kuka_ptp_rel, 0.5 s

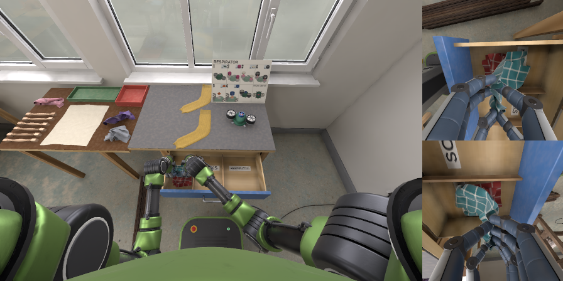R joints -46 3 93 -15 -56 -126, 419 153 765, -6 36 -93, -100 -7 3, 0, tips 0 -8 145, 12 3 146, -12 4 147. L joints 5 -16 113 11 -60 166, 416 224 759, -4 -5 -100, 99 -14 -3, 0, tips 0 10 144, 12 -2 146, -12 -2 146. Torso joints 609. Base. Head 0 57. Camera 102 1 1601, 54 0 -84, 0 -100 0

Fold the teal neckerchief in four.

R: PTP_REL {A1 -1.79, A2 -0.91, A3 -1.84, A4 -0.41, A5 0.87, A6 2.72}
L: PTP_REL {A1 0.41, A2 -1.85, A3 -1.36, A4 -0.03, A5 1.53, A6 -0.89}
